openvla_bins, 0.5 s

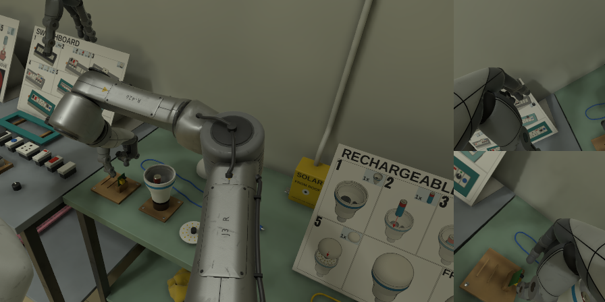R -277 41 858, -8 80 59, 47 -49 73, 19, tips 15 26 134, 16 76 136, 6 47 80, -11 44 71. L -348 -241 744, -8 80 59, -37 53 -76, 104, tips 9 10 133, 25 -112 135, 6 -113 135, -11 -113 131. Base. Camera 651, 8 -80 -59

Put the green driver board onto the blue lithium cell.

127 141 138 129 129 127 36 129 131 128 128 125 128 128 128 128 128 128 128 128 128 128 128 128 128 255 128 128 128 128 128 128 128 128 128 128 128 128 128 128 128
